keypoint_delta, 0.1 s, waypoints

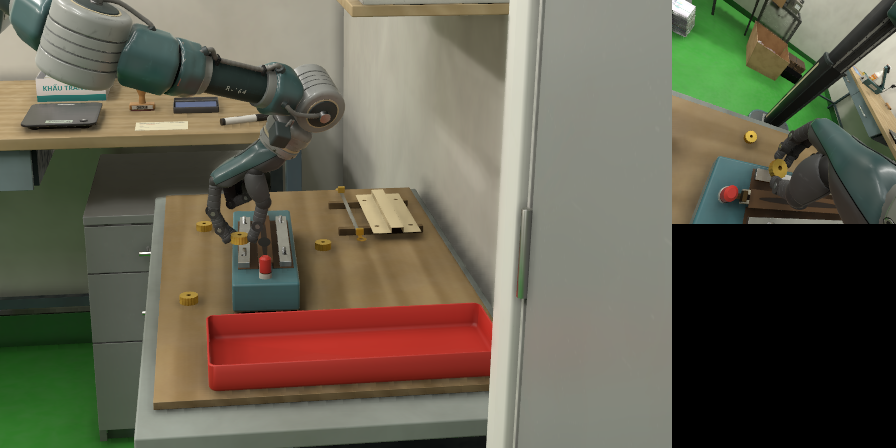R -135 520 1483, 0 100 1, -98 0 22, 18, tips 14 28 124, 23 62 125, 6 60 125, -10 43 56, -22 42 51. Base. Camera 623, 0 32 95, 100 0 0

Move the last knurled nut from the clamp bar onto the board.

R475515457477499487525500507t500509498i499496499m500495498r500500500l501499501 B500500500
